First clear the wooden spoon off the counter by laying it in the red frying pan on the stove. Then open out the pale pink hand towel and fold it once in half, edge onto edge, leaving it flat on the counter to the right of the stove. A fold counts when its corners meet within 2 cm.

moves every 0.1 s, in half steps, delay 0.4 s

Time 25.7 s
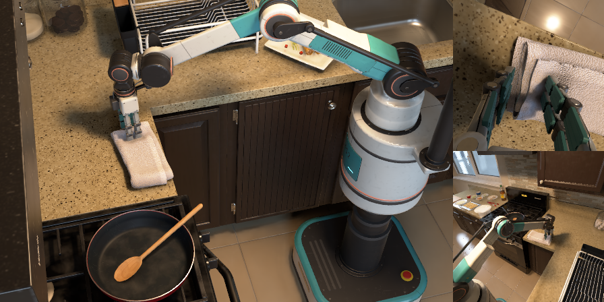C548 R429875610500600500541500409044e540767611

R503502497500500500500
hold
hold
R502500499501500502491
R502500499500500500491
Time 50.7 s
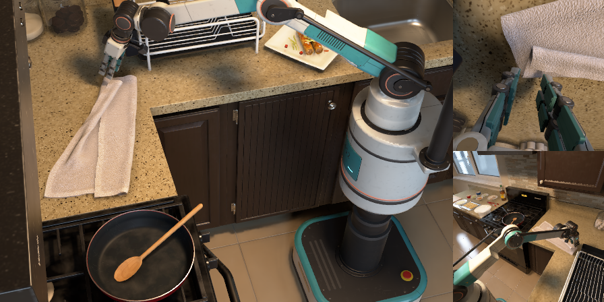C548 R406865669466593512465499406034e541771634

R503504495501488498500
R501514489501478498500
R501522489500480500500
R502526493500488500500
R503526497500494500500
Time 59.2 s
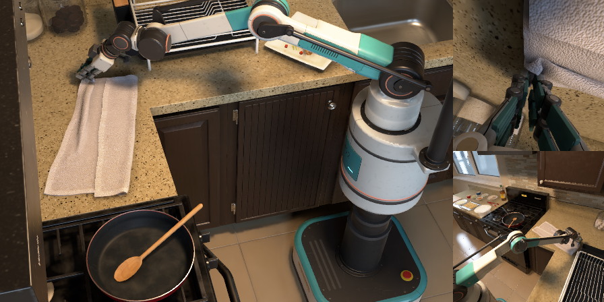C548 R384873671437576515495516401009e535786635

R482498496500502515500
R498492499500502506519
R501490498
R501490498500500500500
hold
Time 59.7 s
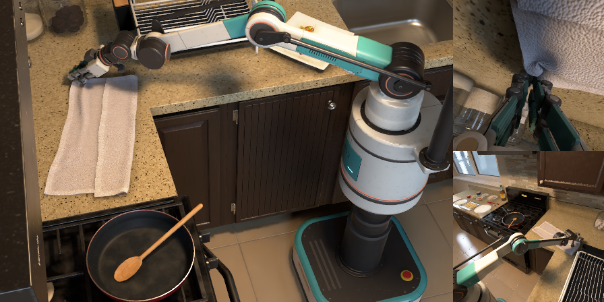C548 R376875670426565517489513402009e533792634

hold
R504496499
hold
hold
hold
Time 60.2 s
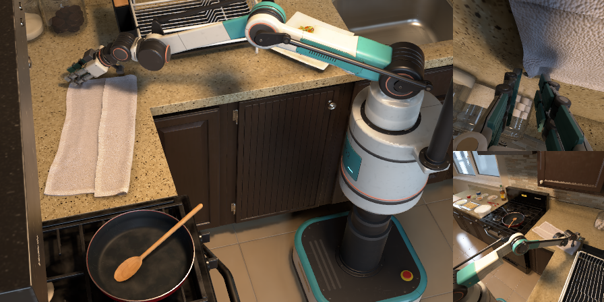C548 R375874670424563518487513402028e533792634

R507468496
R516440490
R527424462498498492500
R536424431496496485503
R539446403494494477500
R538472386492494471504
R538484378492494469500
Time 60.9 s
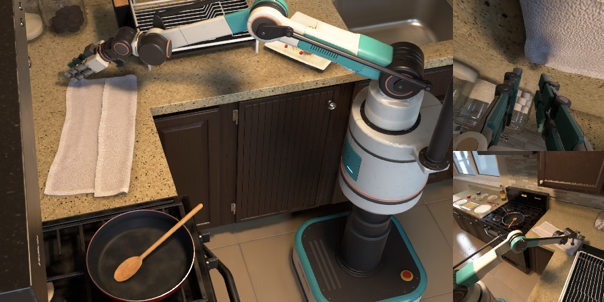C548 R377866669425564518488513402028e535786634

R540486378492494469500
R540488378492492469500
R538492376490492471500
R538496376490494471500
R540500376493494475503
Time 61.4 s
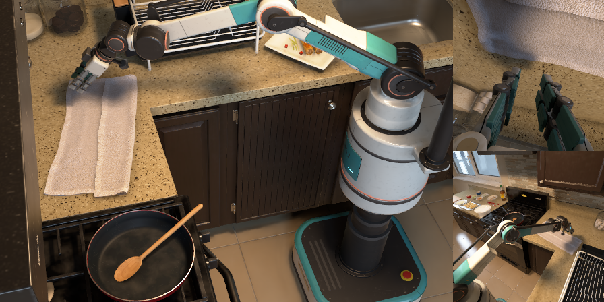C548 R387856640442581509496508400032e539770623

R538506376495494483500
R536512377497494490500
R534516377498494494500
R534520379500494494500
R535522381500494494500
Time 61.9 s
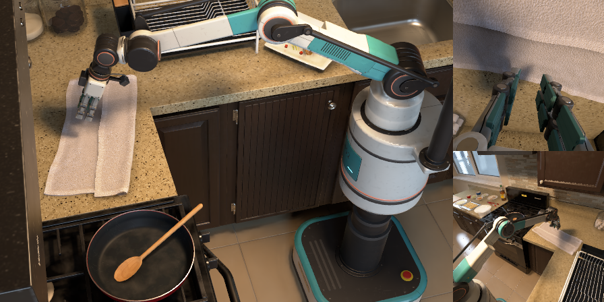C548 R398856603464593500503501400035e539769608

R533524382498496494500
R532522386498496494500
R528520395499494496500
R522516420499496496500
R517510448
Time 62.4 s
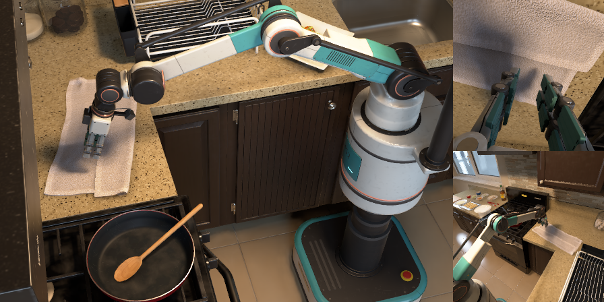C548 R406861573469595499508501400035e541768596

R510504477
hold
R501496502
hold
R501498502
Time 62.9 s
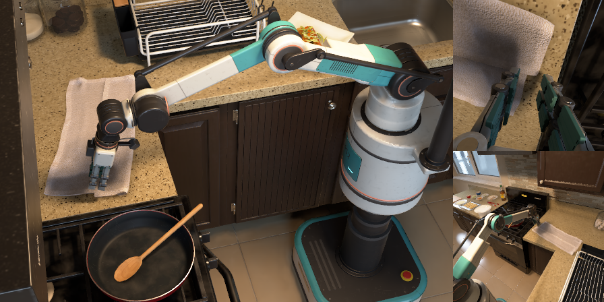C548 R412867550472596498511501401035e541772585

R494510500
R487524497
R487532497499502498500
R491532498
R496528499
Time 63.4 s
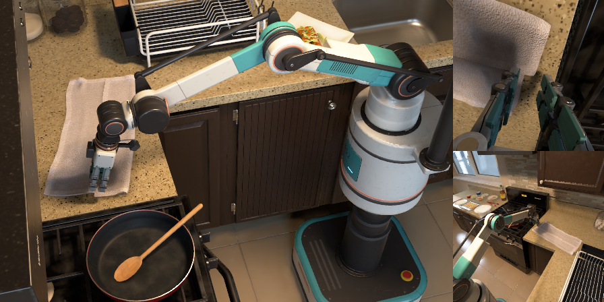C548 R412867550472596497511500401035e541772585

R500522500499500502493
R501512504
R502502506500500500489
R501502504
R501502504500500500494
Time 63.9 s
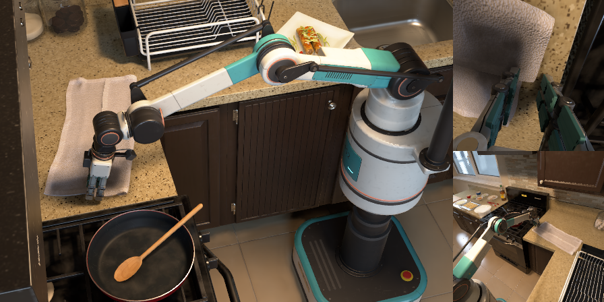C548 R409876549473596497510500400035e538782584

R502500506
R501500504
R501500504498500501491
R501500504498500501491
hold
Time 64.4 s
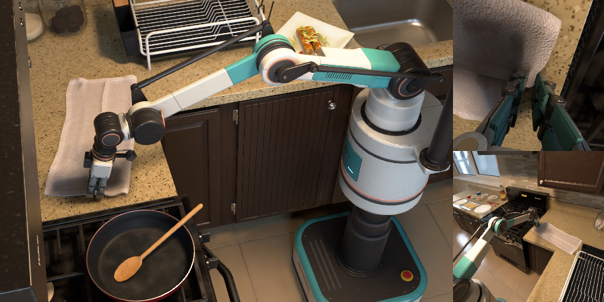C548 R409877550473596498510500400018e537782584

R502500499500500500495
hold
hold
hold
hold
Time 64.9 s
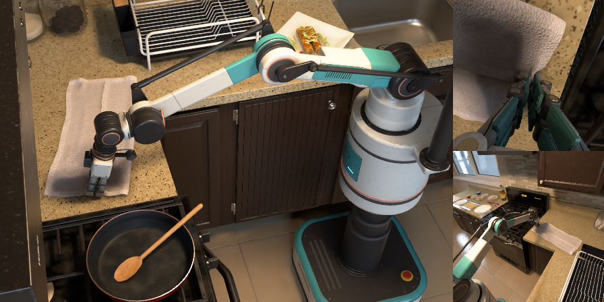C548 R409877550473596497510500400008e537782585

R502494501
R507478502
R514460505
R516450506
R514454505
R509472502
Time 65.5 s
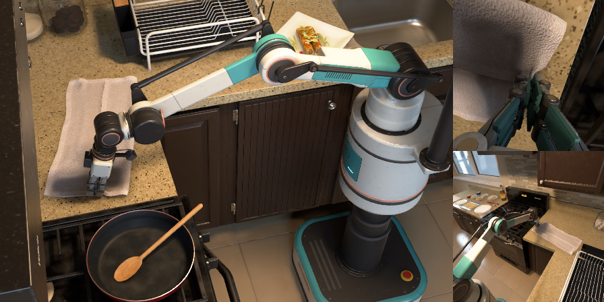C548 R409877550473596497510500400004e537782584

hold
hold
hold
hold
hold
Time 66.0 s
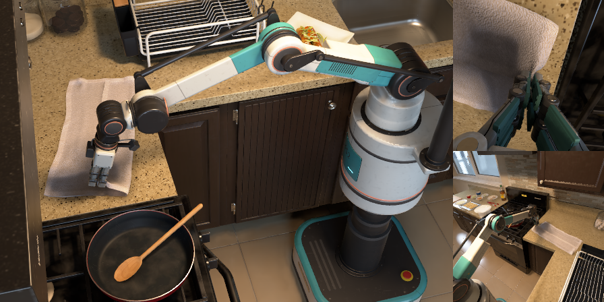C548 R411867551473596497510500400004e541773585

R502498506
hold
hold
hold
hold
hold
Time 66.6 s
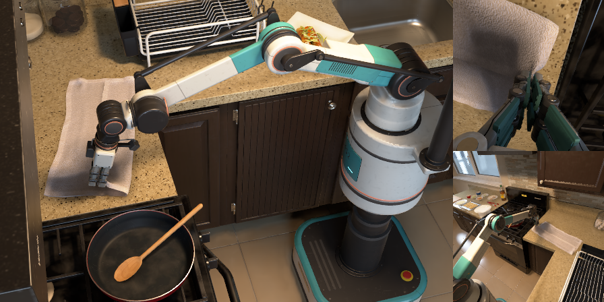C548 R411868551473596497510500400004e541773585

hold
R511488503495516497500
R522480505493534496500
R529472507490546494500
R535468505487554491500
R536468505485558491500
R534468503485558491500
R535472505485558491500
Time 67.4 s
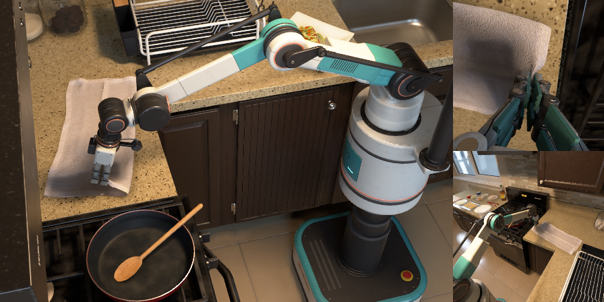C548 R414865552474597498493496400004e542771586

R536476505485558491500
R536480505485558491500
R537486507485558491500
R535492507488558495500
R535496505489560497500
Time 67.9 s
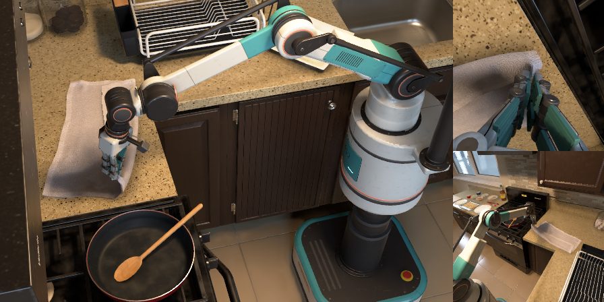C548 R424858553480598497442486420004e547761587

R535500505489560497500
R535504505489560497500
R537506507490560494500
R537508507490558494500
R535512505489558497500
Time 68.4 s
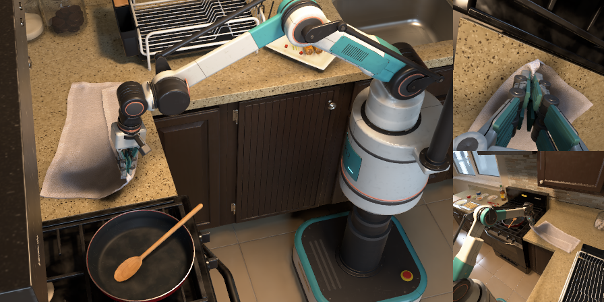C548 R434856554483598495406482471004e553752589

R533514506489560497500
R533516506491560496500
R535520505494560493500
R536528505497558488500
R538536502498558484500
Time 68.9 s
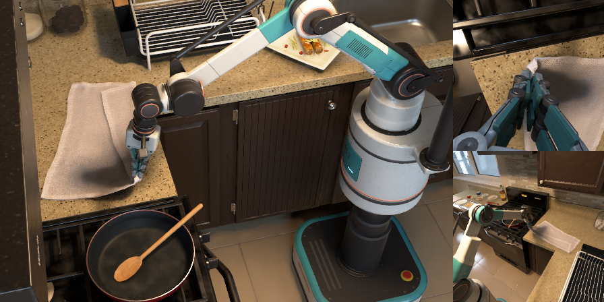C548 R443859555483598495404485522004e557747589

R538542502500558484500
R535544501500556484500
R529538501500546485500
R521528501501534489500
R513514501500520494500
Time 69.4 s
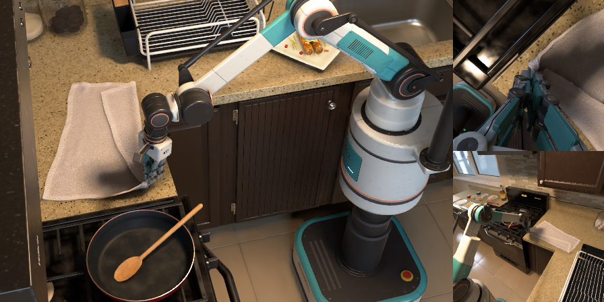C548 R452868556491600498429494571004e557747588

hold
hold
hold
R505506503498500501500
R507514502498502501512
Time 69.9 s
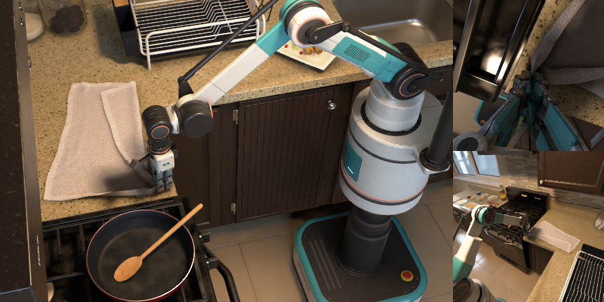C548 R458876555500600501455500590004e554752586

hold
R502496501500500500521
R502492501
R502492501
hold
hold
